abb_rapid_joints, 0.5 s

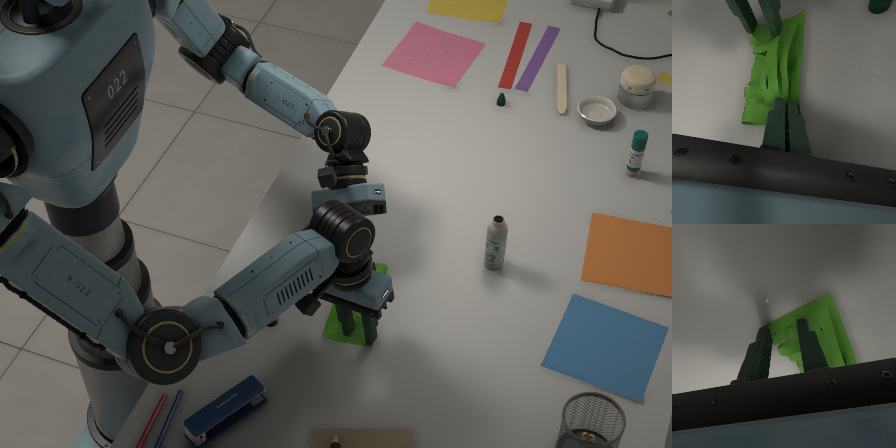R joints 44 2 -67 78 -146 93 162, 424 34 16, 12 -2 -99, -98 16 -12, 29. L joints -6 32 -17 109 -115 55 -87, 368 154 19, 35 -68 -64, -89 -1 -46, 1. Torso joints 297. Camera 799 -902 1324, -27 63 -73, 93 37 -3
T_ROB_R: MoveAbsJ [43.6,1.7,-67.3,77.6,-146.3,92.8,162.4], vmax, fine, tool0;
T_ROB_R: g_MoveTo 28.5;
T_ROB_L: MoveAbsJ [-6.2,32.4,-16.6,109.3,-115.1,55.2,-87.4], vmax, fine, tool0;
T_ROB_L: g_MoveTo 1.4;
Set_torso [296.9];

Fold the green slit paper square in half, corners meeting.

T_ROB_R: MoveAbsJ [44.8,-0.5,-64.0,69.3,-139.4,93.0,156.9], vmax, fine, tool0;
T_ROB_R: g_MoveTo 15.6;
T_ROB_L: MoveAbsJ [-6.0,32.2,-16.9,108.8,-115.4,55.3,-87.5], vmax, fine, tool0;
T_ROB_L: g_MoveTo 0.0;
